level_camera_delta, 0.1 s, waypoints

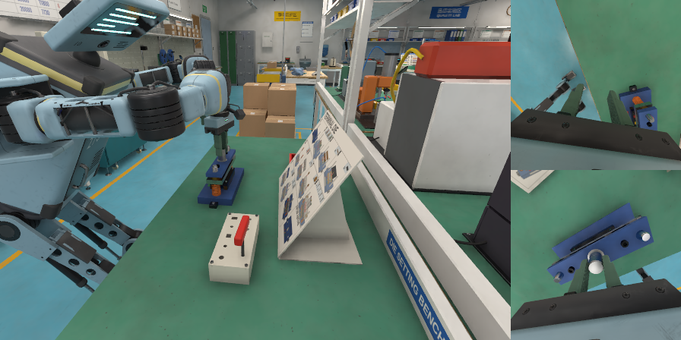R -112 311 833, 1 100 0, -39 1 -92, 25. L -195 282 1084, 0 100 -1, 80 -1 -60, 45. Base. Camera 449, 0 42 91, 100 0 0

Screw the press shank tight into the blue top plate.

R500499499501607501491 L500500500501499500500 B500500500
